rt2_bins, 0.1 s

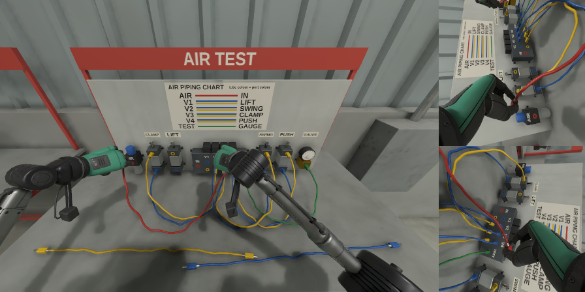R 512 -48 1055, 65 -41 -64, 50 86 -4, 1, tips 23 35 124, 16 57 126, 7 45 63, -10 43 56, -22 41 51. L 515 344 1054, 71 29 -64, -46 88 -12, 1, tips 15 -35 124, 16 -59 125, 7 -45 63, -10 -43 56, -22 -42 51. Base. Head 0 30. Camera 115 0 1395, 84 0 -54, 0 -100 0

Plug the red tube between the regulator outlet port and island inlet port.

0 131 146 129 132 127 138 254 128 128 128 128 128 128 128 128 128 128 128 128 128 128 128 132 135 129 128 128 118 255 128 127 127 128 128 128 128 128 128 128 128 128 128 128 128 128 128 128 128 128
